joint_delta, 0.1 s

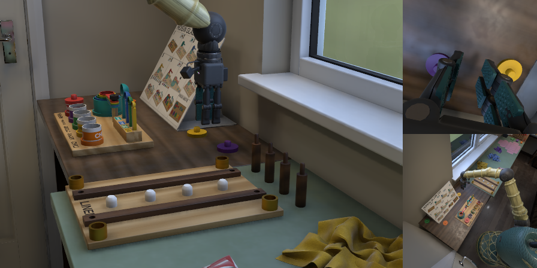R joints 135 20 -3 81 -14 -54 1, 837 -462 83, -2 1 -100, 16 99 1, 32. Torso joints 503. Base. Camera 89 -1734 497, 47 83 -30, 87 -50 0

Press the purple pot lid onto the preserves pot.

R471523497447496485473500 B500500500
